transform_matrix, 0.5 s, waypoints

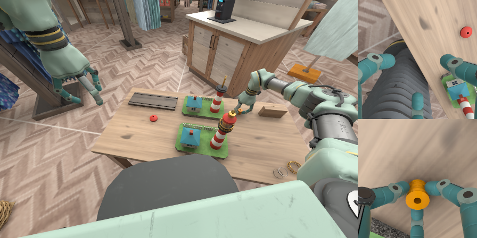R 546 -489 763, 0 0 -100, -98 20 0, 25, tips 0 -20 145, 17 10 145, -18 10 145. L 444 220 1079, 0 1 -100, 96 -27 0, 68, tips 0 42 147, 37 -21 147, -37 -21 147. Base. Camera 100 -14 1339, 61 -10 -79, -17 -99 0
right matrix: -0.196 -0.981 0.000 0.546 -0.981 0.196 -0.003 -0.489 0.003 -0.001 -1.000 0.763; gripper: 0.025; thumb: 0.000 -0.020 0.145; index: 0.017 0.010 0.145; middle: -0.018 0.010 0.145
left matrix: 0.274 0.962 -0.002 0.444 0.962 -0.274 0.011 0.220 0.010 -0.005 -1.000 1.079; gripper: 0.068; thumb: 0.000 0.042 0.147; index: 0.037 -0.021 0.147; middle: -0.037 -0.021 0.147
base: 0.000 0.000 0.000

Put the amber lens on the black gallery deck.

right matrix: -0.197 -0.980 0.001 0.544 -0.980 0.197 -0.003 -0.486 0.003 -0.001 -1.000 0.783; gripper: 0.008; thumb: 0.000 -0.010 0.141; index: 0.004 0.002 0.139; middle: -0.003 0.002 0.139
left matrix: 0.274 0.962 -0.002 0.444 0.962 -0.274 0.010 0.220 0.009 -0.005 -1.000 1.079; index: 0.037 -0.020 0.147; middle: -0.036 -0.021 0.147
